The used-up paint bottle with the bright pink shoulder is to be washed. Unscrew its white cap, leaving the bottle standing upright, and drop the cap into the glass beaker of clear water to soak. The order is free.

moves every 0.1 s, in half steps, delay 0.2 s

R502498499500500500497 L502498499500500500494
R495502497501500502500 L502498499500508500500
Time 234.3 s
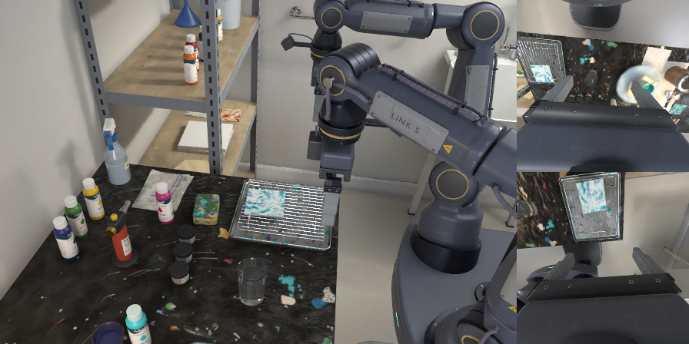C538 R541636492500600500517500599110e619582489 L533625396500600500483500401110e589578341

R486508495502500506495 L501500498500520500488
R469518494503498510500 L501500498500540500500
R448528491502498516500 L501500498500560500482
R427540488504496522497 L502498499500580500500
R413546485503496528494 L502498499500594500494
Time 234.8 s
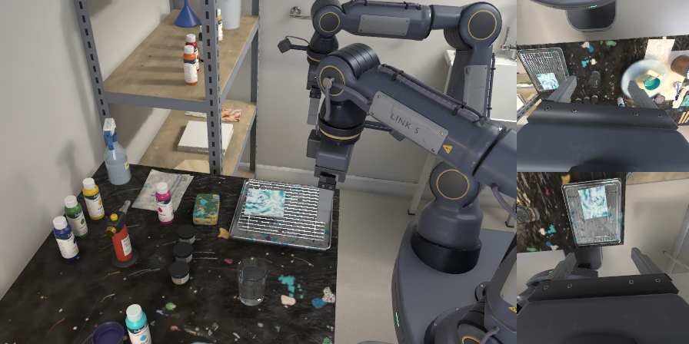C538 R534639491494600501516500599105e616583490 L533625395500600500458500409092e588578341

R405550484504496532500 L504498499500600500500
R403552484504496532497 L503500497500604500494
R400552483504496532500 L501500498500606500500
R403550484504496532500 L502498499500602500493
R400550483505496534500 L502498499500602500500
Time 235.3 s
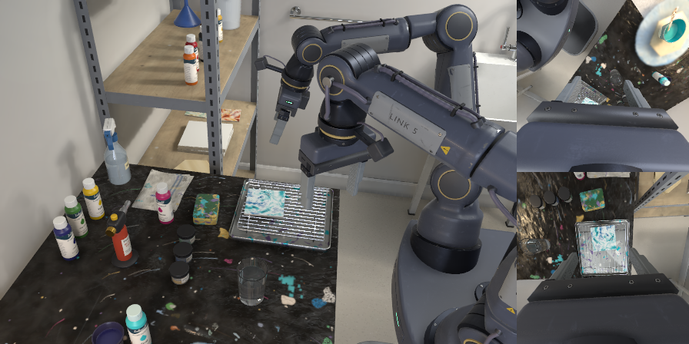C538 R510653487469595504513500599096e605587495 L533625395500600500403500475080e587578340

R401550485505496534495e441530518 L502500499500604500494
R400550483504496532500 L502500499500606500500
R403548484502496532497 L502498499500604500494
R402548482502496532500 L501498498502604499500
R403548484502496532500 L503498497502602499494
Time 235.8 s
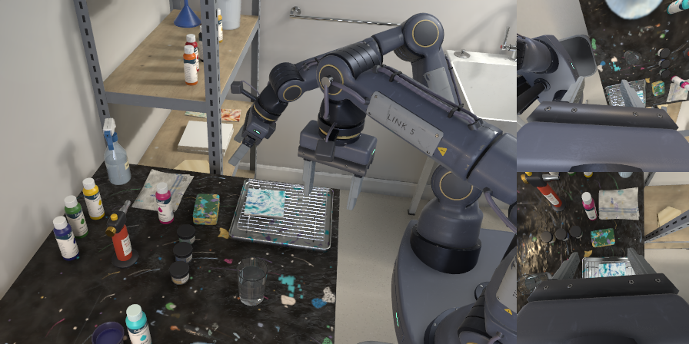C538 R484666483444583505509500600088e589594498 L533625396500600499422501563061e586579339

R403548484502496532500 L504500499500604500500
R403546484502496532495e423534468 L502500499501604502494
R413540485504496530500e429530459 L502500499500594500500
R428534486503498526500e437528457 L501498498500582500500
R446526489501498520497e451528471 L502498499500566500494
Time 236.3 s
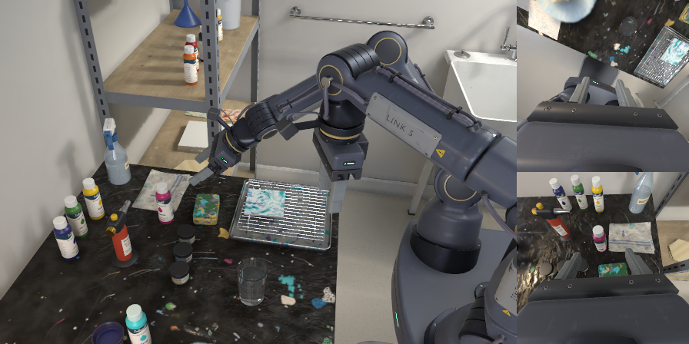C538 R461678479425566504506500600083e575601494 L533625396500600500493500600049e585579338

R461518494502498514500e465530493 L504498499500550500500
R477508498500500508500e481524505 L502500499500530500500
L502500499500514500500
R498498501501500502500
hold
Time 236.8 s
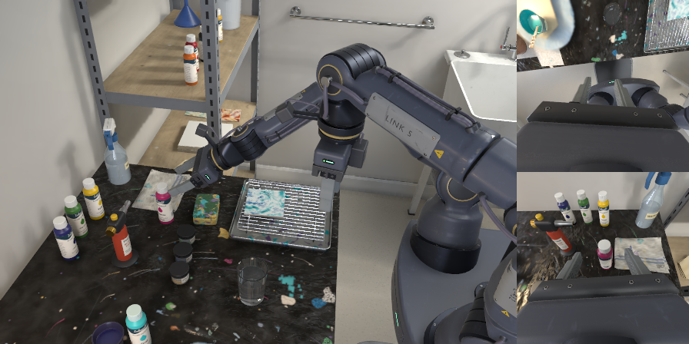C538 R450684477417556503504500600080e563608489 L533625395500600500538500592043e585579338

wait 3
R504496499 L504498499
hold
R504496499
L503498497
hold
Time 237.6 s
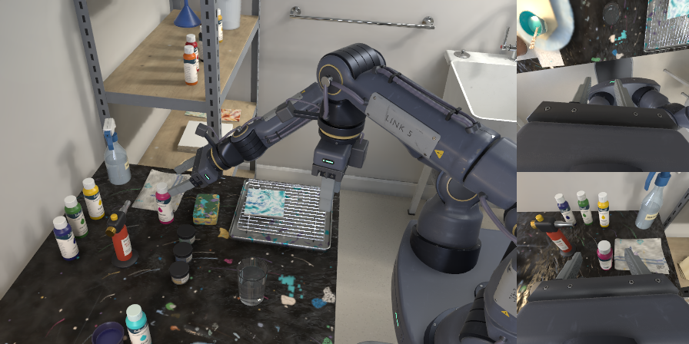C538 R450683477417556503504500600080e563608490 L534625395500600500539500592043e585579338

R502500499
R498506501
R494514502
R486528502
R478542502500500500491
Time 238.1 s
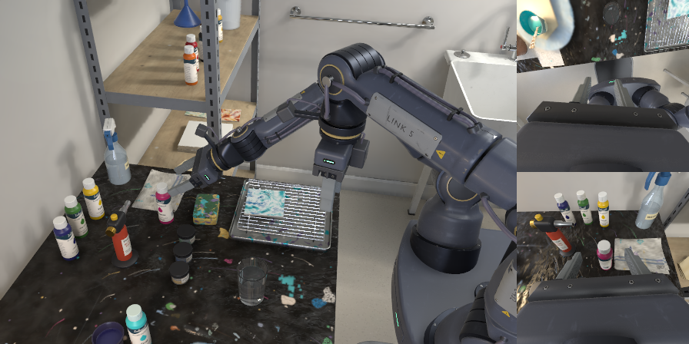C538 R449685478417556503504500600080e563610490 L534625395500600500539500592043e585579337

R469556502
R466558503500500500483
R469552502
R478538502501500502491
R488522501
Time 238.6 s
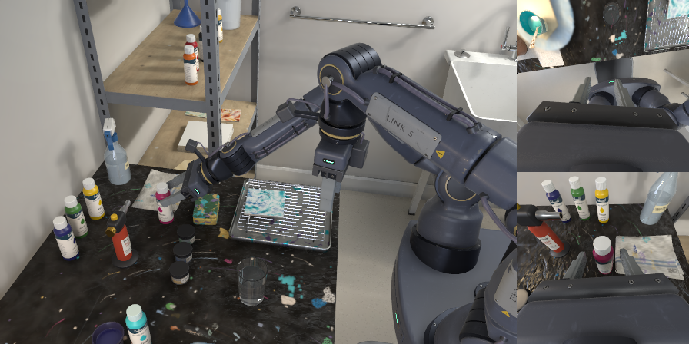C538 R441698478417556503504500600063e554622491 L534625395500600500539500592043e585579337

R494512502500500500500
hold
R499500498
hold
R502498499500500500477
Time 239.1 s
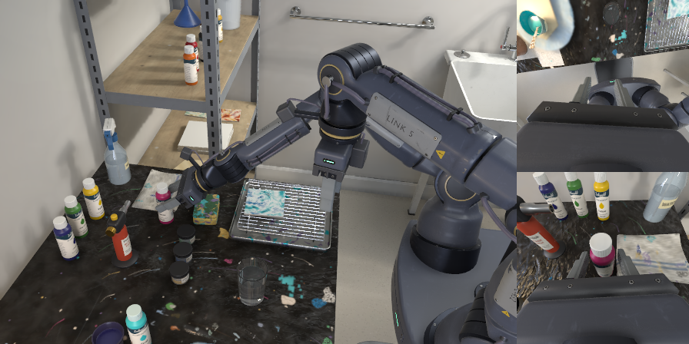C538 R439702478417556503504500600054e552626491 L534625395500600500539500592043e585579337

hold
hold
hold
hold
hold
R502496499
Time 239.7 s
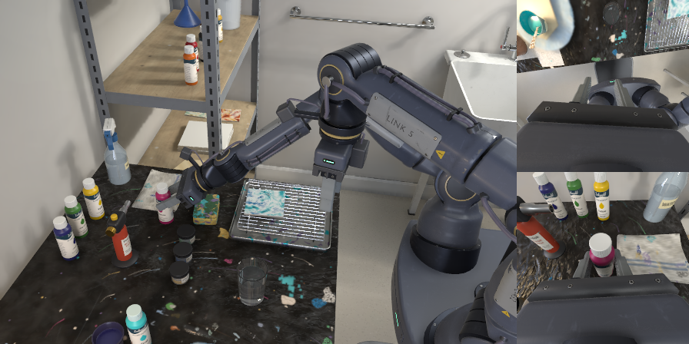C538 R439702478417556503504500600039e552626491 L534625395500600500539500592043e585579337

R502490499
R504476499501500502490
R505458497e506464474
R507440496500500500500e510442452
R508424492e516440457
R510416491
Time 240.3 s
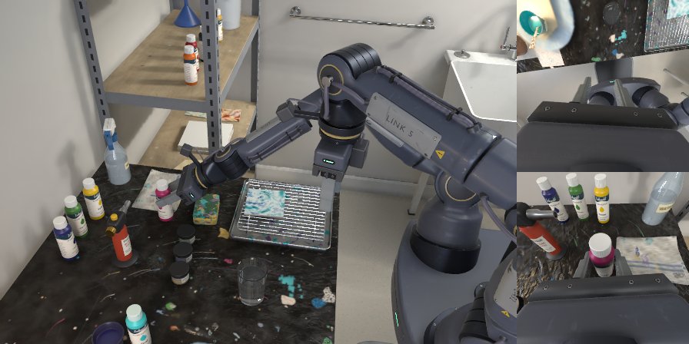C538 R439696478417556503504500600039e554619486 L534625395500600500539500592043e585579337

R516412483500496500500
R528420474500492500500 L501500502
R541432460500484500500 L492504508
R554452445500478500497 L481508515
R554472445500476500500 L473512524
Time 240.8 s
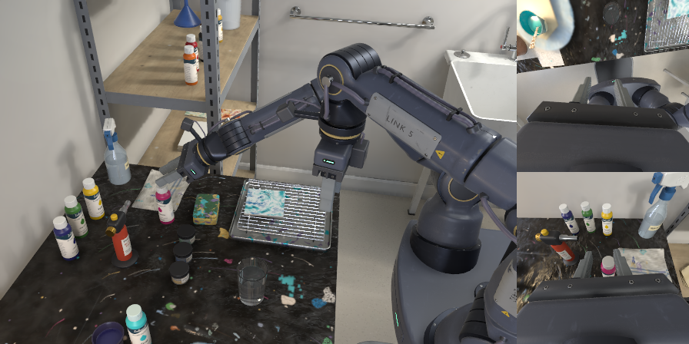C538 R444675474417556500500500600028e563608488 L533625395500600500539500592043e584579338

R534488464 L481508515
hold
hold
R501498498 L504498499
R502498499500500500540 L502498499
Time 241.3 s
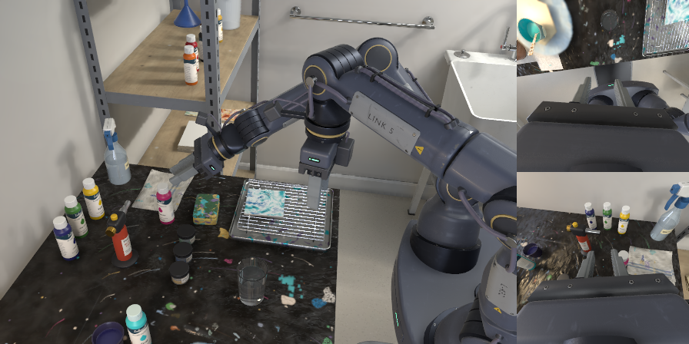C538 R452670465418556490488500599031e569604490 L529627399500600500539500592043e580580341

R501502502500502500540
R500508508500504500536
R498520515500506500500
R497534528500510500500
R494542531500512500500e476500457
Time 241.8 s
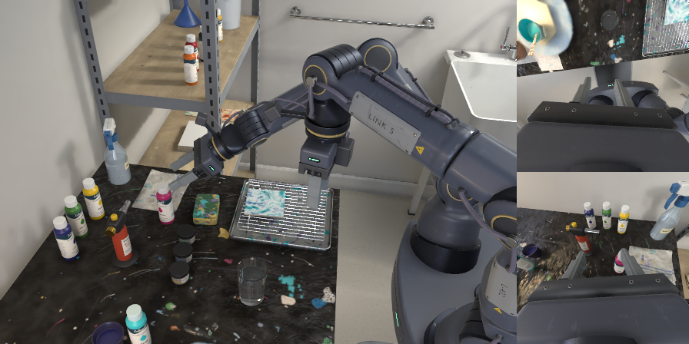C538 R451671467418556491490500599080e568603488 L529627399500600500539500592043e580580341

R492546531500514500500e474518486
R488548532500514500500e475538523
R481556532500512500500e471556539
R476564525500508500491e467564531
R471566514501506502500e462568520
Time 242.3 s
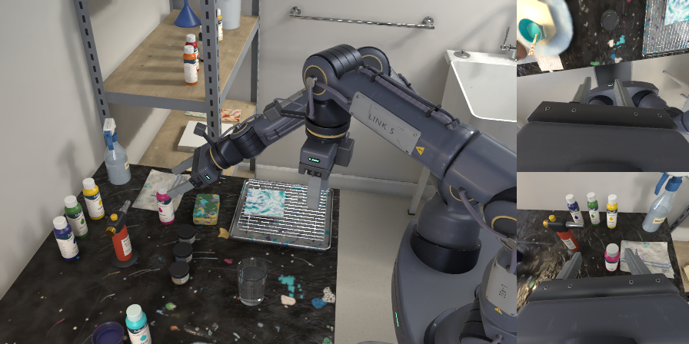C538 R449683475417556501501500600080e561610488 L529627399500600500539500592043e580580341

R470562506501504502482
R473548501
R480536501498500501492
R487522499
R496512499
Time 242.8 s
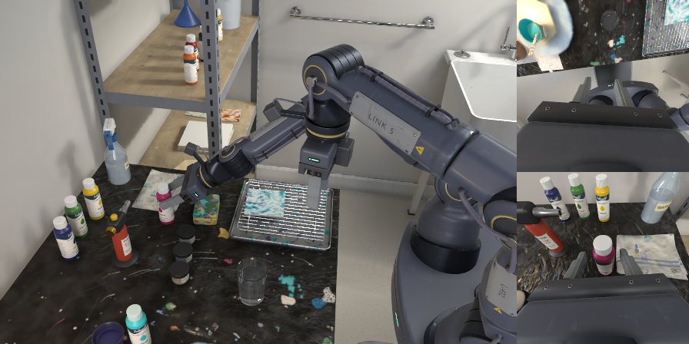C538 R441699478417556504504500600056e553624490 L529627399500600500539500592043e580580341

R500502500
R502500499
hold
R502498499502500499476
R502498499
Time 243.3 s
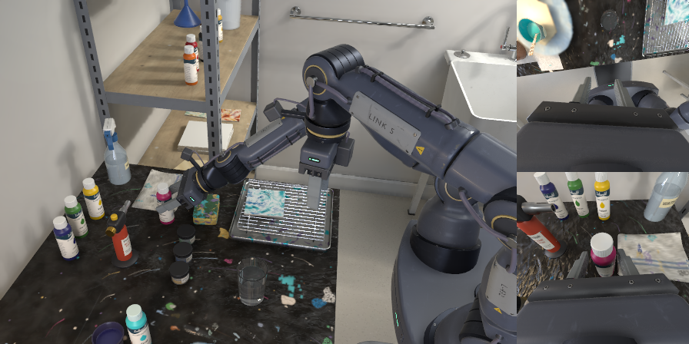C538 R439702478417556503504500600054e552626491 L529627399500600500539500592043e580580341

R502498499500500500500
hold
hold
hold
hold
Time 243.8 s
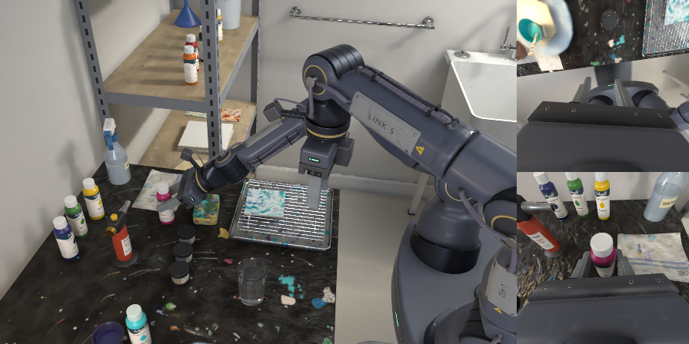C538 R439702478417556503504500600038e552626490 L529627399500600500539500592043e580580341

hold
R501496498500500500491
R501492498
R502482499
R504466499
R507448496
R509430494
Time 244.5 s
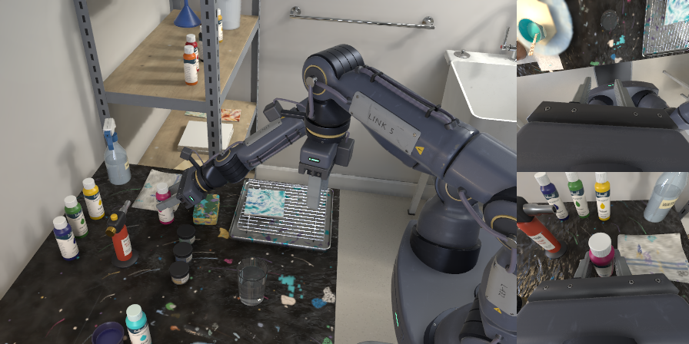C538 R439701478417556503504500600037e552624489 L529627399500600500539500592043e580580341

R509414494e523444471
R513408486501498502500
R524416479500494500500
R536426464500486500500 L497502505
R549442452500480500500 L488506511
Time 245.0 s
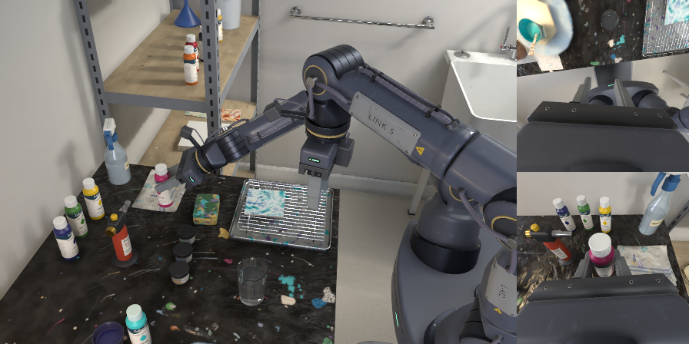C538 R441683476417556503504500600037e558611483 L529627399500600500539500592043e580580341

R562464436500472500500 L475512521
R571480425500468500500 L461518531
R578490418500464500500 L446524545
R583492414500464500500 L434530555
R583494416500464500500 L428532558
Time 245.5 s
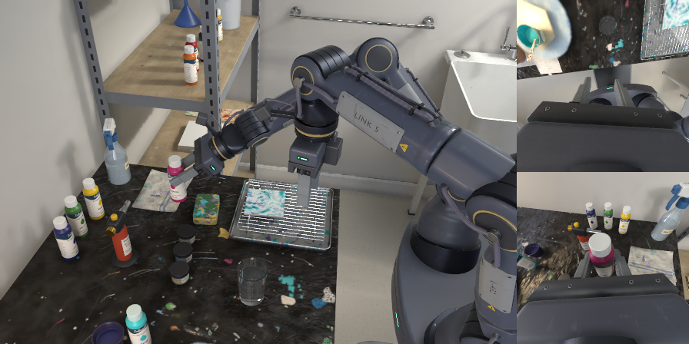C538 R454670463418556487485500599037e570603490 L524629403501600500539500592043e575581345

R585494414499462498500 L424534559
R583496414499462498500 L426532559
R580494419500464500500 L428532558
R575494424498468501500 L435530552501502502500
R564494438498472501500 L446526545
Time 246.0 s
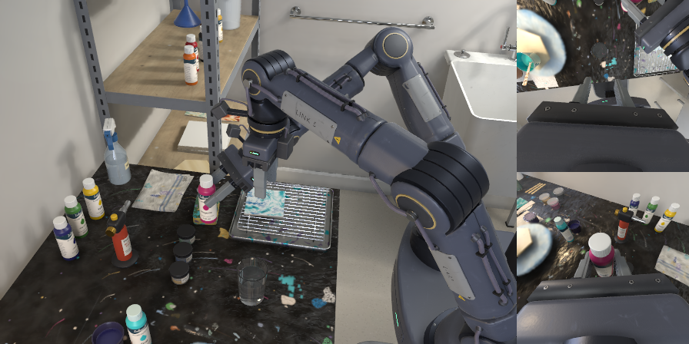C538 R475668442427556462454500589037e579602501 L505637418501600499539500592043e558589361

R546496455500480500500 L461516533
R529498470500486500500 L476510519
R514498482 L489504507
hold
R503498497
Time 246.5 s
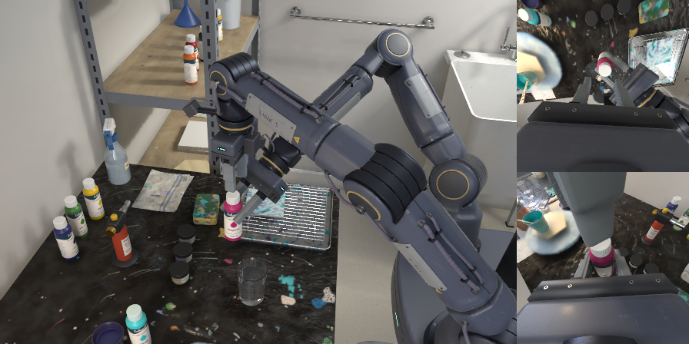C538 R489667427437556446435500576037e581607508 L492644429500600499540500592043e548600376

hold
hold
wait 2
R499500498 L501498498
hold
L501498498
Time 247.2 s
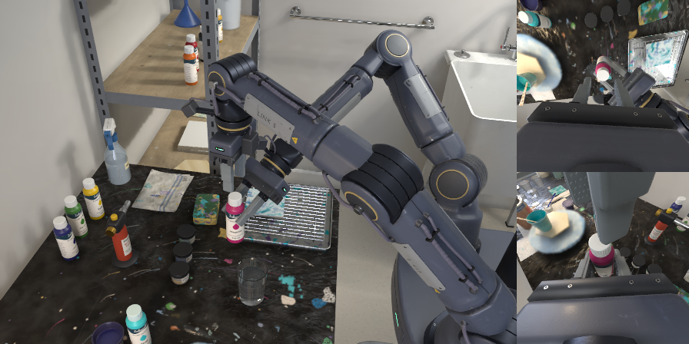C538 R490667427437556446435500576037e581607507 L491644429500600500540500592043e548600376

hold
hold
L503506497
L504518499500500500496
L502532499
L502542499
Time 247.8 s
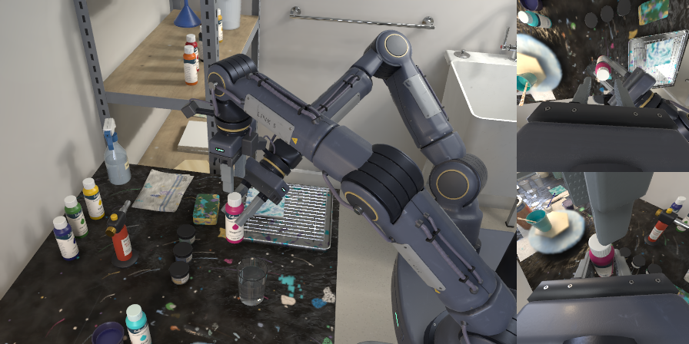C538 R489667427437556446435500576037e581607507 L491645429500600500539500592043e548600376

L504544499
L504540499
L501530498
L501518498
hold
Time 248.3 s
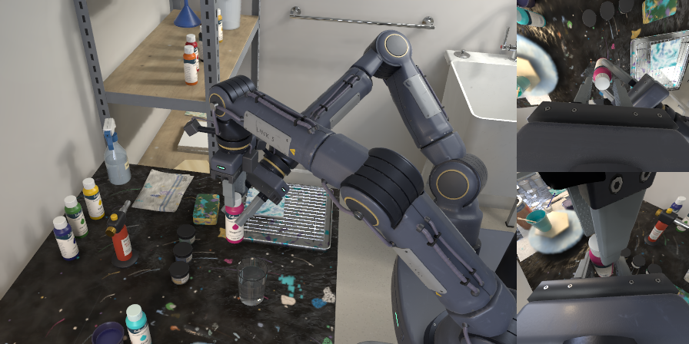C538 R489667427437556446435500576037e581607507 L492656429500600499540500592039e547600373

hold
hold
L502498499502500501479
hold
L501498498500500500500
hold
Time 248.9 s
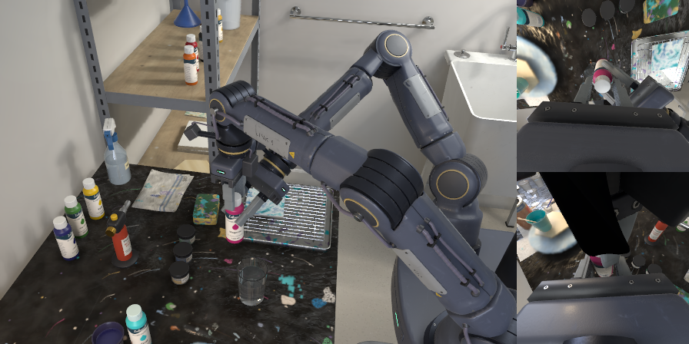C538 R489667427437556446435500576037e581607507 L492657429500600500540500592039e547600372

hold
hold
hold
hold
L502498499500486500500
L502498499500462500500
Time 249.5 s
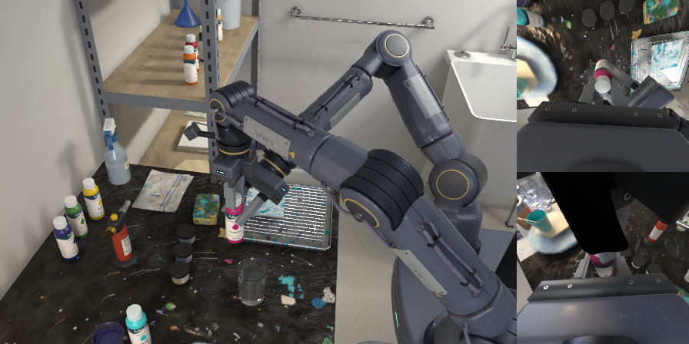C538 R489667427437556446435500576037e581607507 L491657429500600500540500592027e547600373

L502498499500432500500
R501498498 L502498499500404500500
L502498499501388502500
L502496499501384502500
L504496499500386500500
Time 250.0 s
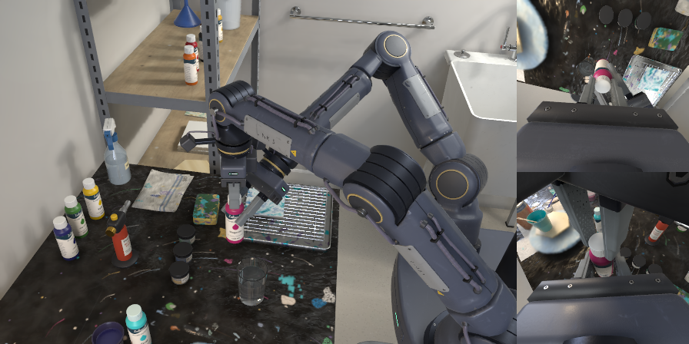C538 R489667427437556446435500576037e581607508 L491657429500600500476500597027e549599375

L502498499500384500500
L502498499500384500500
L502498499500384500500
L504496499500384500500e516494521
L504496499500384500500
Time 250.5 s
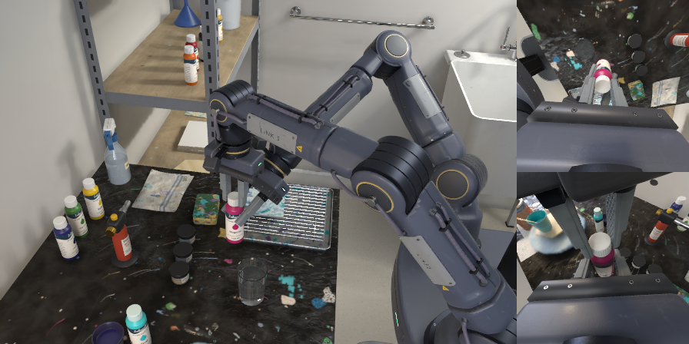C538 R489667427437556446435500576037e581607508 L491656429500600500408500540027e551598377

L504496499500382500500
L502496499500384500500
L502496499500384500500
L502496499500384500500
L502496499500382500500
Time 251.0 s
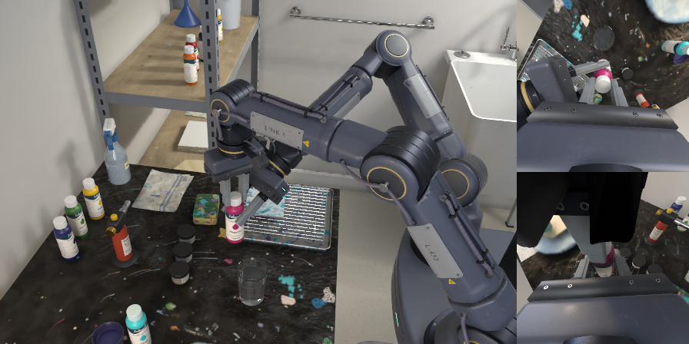C538 R489667427437556446435501576037e581607508 L491656429500600500425500434027e556596383

L502496499502386499500
L504496499502384499500
L504496499500384500500
L502496499500384500500
L502496499502384499500
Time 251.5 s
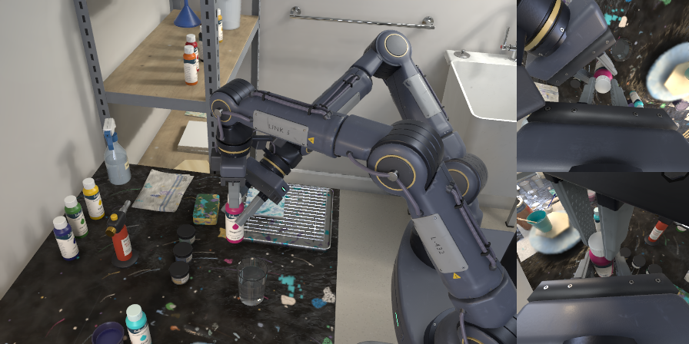C538 R489667427437556446435500576037e581607508 L492656429499600500519500402027e559596387

L502494499502386499500e510506524
L504494499502384499500
L502494499500382500500
L502496499502384499500
L502496499502386499500
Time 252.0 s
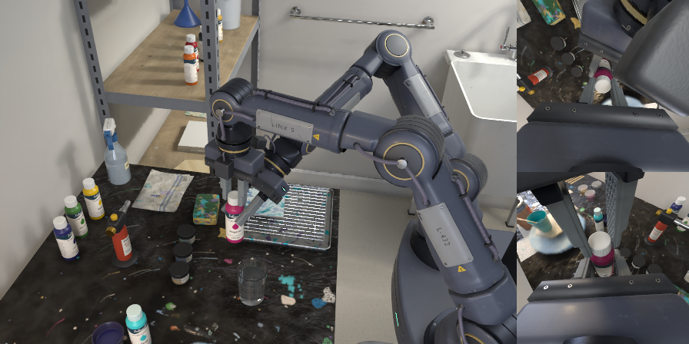C538 R489667427437556446435500576037e581607507 L492656429500600499594500467027e562597393

L504494499502384499500
L504494499500396500500
L504494499500420500500
L502496499502452499500
L502496499502478499500
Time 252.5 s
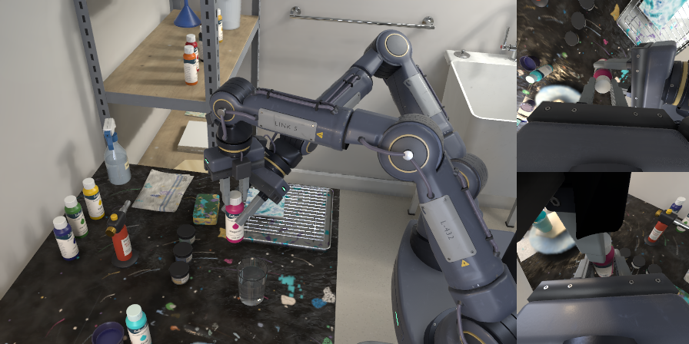C538 R489667427437555446435500576037e581607507 L492655429500600499587501550027e563598396

hold
hold
L501498498500500500500
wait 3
L501498498
hold
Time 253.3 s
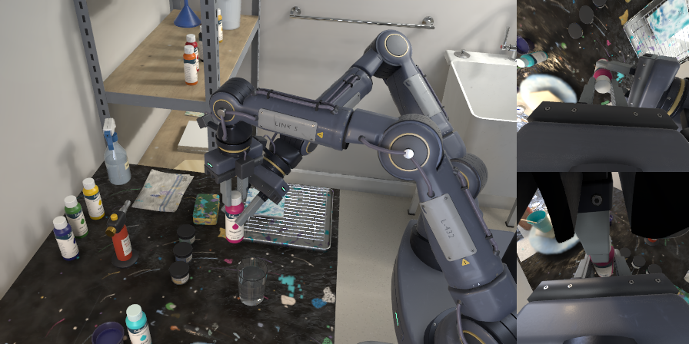C538 R489667427437556446435500576037e581607507 L491656429500600500578500563027e564598397

hold
hold
L501498498500500500510
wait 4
L504498499500518500500
L504496499500546500500
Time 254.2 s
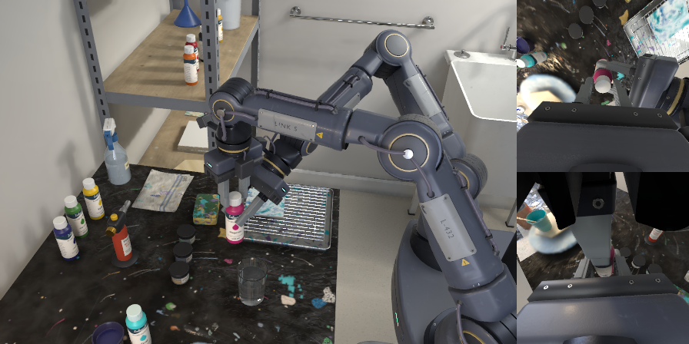C538 R489667427437556446435500576037e581607507 L491656429500600500578500563037e563598397

L503496497500574500500
L501498498502594499500
L501500498502604499500
L501500498500608500500
L502500499500608500500
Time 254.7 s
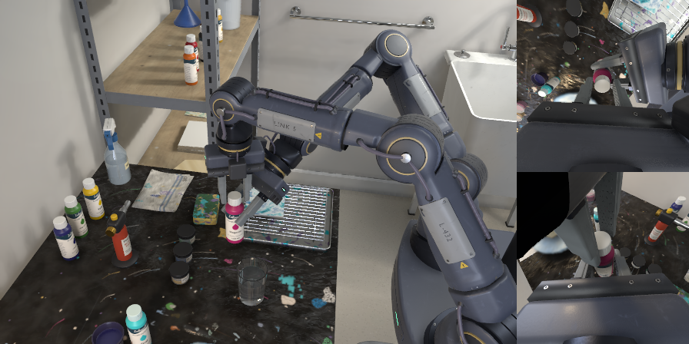C538 R489667427437556446435500576037e581607507 L492655429500600500599500512037e562597395

L501500498500610500500
L501500498500606500500
L503500497500606500500
L501500498500608500500
L501500498500610500500
